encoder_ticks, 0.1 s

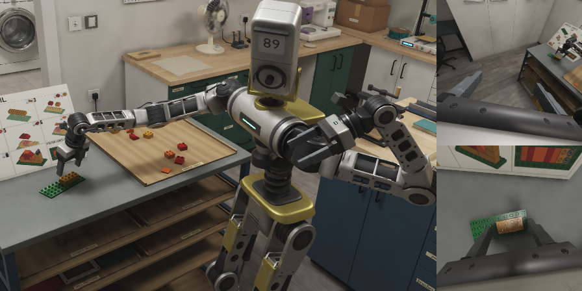R joints 56 38 -40 60 -144 90 67, 578 -432 63, 16 -29 -94, -87 -49 0, 75. L joints 101 132 -35 132 -40 79 -10, 201 344 453, 80 -30 -52, -42 -90 -13, 110. Torso joints 464. Base. Camera 868 1095 985, -45 -76 -47, -88 48 7
2680,2481,1595,2734,406,3077,2810,75,3194,3553,1651,3547,1598,2951,1929,110,464,0,0,2048

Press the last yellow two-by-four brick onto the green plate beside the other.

2690,2483,1596,2741,410,3093,2809,75,3194,3553,1651,3548,1598,2951,1929,110,464,0,0,2048
